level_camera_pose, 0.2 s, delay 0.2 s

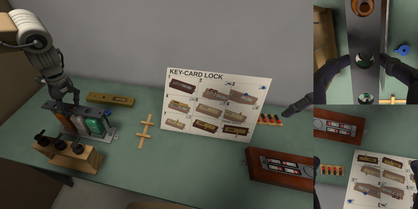R 371 258 197, 0 100 0, -100 0 5, 126, tips 0 -74 146, 0 74 147. L -337 448 371, -9 100 2, 20 0 98, 34, tips 0 24 145, 0 -26 146. Base. Head 3 49. Camera 632, 0 75 66, 100 0 0
R593565299500600500400500505126t500500500i500500500 L416612343491600502520500598034t500500500i500500500 B500500500 E500500

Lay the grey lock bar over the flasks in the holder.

L416618343490600501520501598019t500457473i500560454
